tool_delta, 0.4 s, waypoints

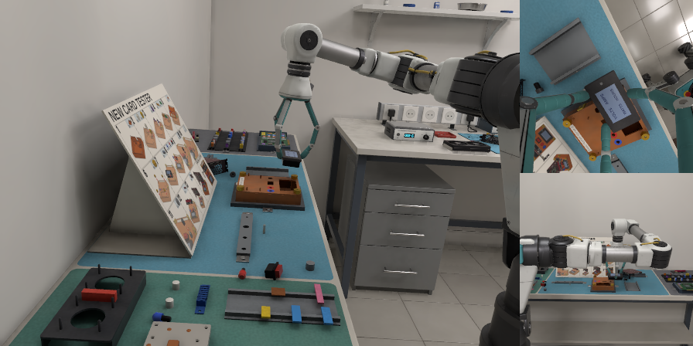R 89 294 1103, -7 100 -2, 50 1 -87, 62, tips 0 -35 199, 36 21 200, -31 17 199. Base. Camera 398, 2 31 95, 100 -6 0

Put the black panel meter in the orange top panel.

R462556525499498501484t500504500i490494499m506499499 B500500500
